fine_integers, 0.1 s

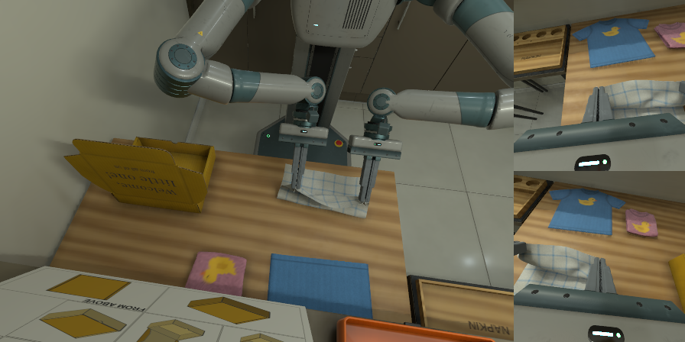R 566 -74 97, 72 0 -69, -1 -100 -1, 2. L 582 118 97, 72 -1 -70, -1 -100 0, 2. Base. Camera 989 -135 835, -52 -6 -85, -13 99 1
56614,-7366,9687,-28900,179,-12272,179,58217,11764,9667,28883,-82,12244,179,0,0,0

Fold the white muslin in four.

54292,-7124,7878,-28786,154,-12624,79,55899,12005,7857,28796,-102,12518,0,0,1,-1
